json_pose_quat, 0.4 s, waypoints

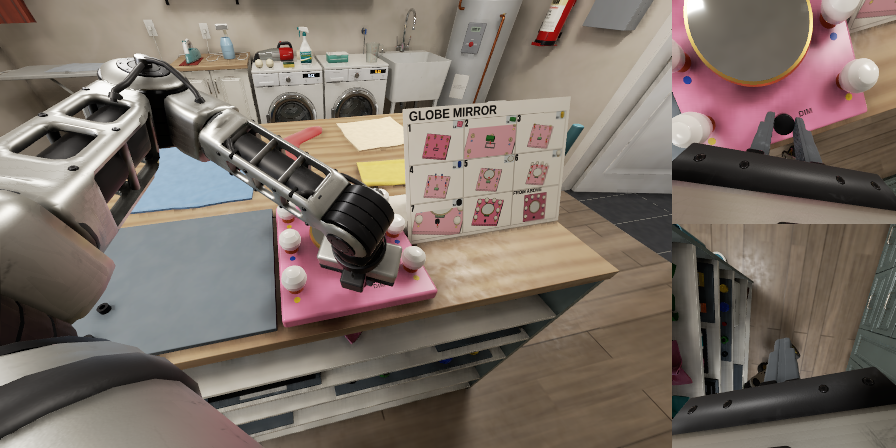R 271 -401 1012, 15 -9 -98, -50 -87 0, 0. L 370 126 973, 34 7 -94, 17 -98 -1, 27. Base. Head 28 43. Camera 113 39 1350, 65 34 -68, 47 -88 0
{"right": {"position": [0.271, -0.401, 1.012], "rotation": [0.022, 0.962, -0.256, 0.086], "gripper": 0.000}, "left": {"position": [0.370, 0.126, 0.973], "rotation": [0.019, -0.981, -0.085, -0.174], "gripper": 0.027}, "base": [0.000, 0.000, 0.000], "head": [0.489, 0.749]}

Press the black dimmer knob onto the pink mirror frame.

{"left": {"position": [0.370, 0.125, 0.962], "gripper": 0.017}}
